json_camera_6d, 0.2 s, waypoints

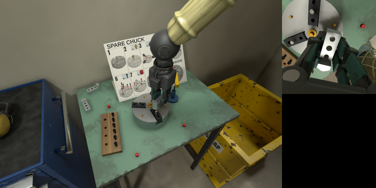R 77 20 584, 3 70 72, 74 46 -48, 26. Camera 582, -4 -70 -71
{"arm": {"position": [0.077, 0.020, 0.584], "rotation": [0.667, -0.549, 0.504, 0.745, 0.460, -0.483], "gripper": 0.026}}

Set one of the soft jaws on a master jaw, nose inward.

{"arm": {"position": [0.072, -0.013, 0.622], "rotation": [0.656, -0.557, 0.509, 0.755, 0.458, -0.470], "gripper": 0.000}}
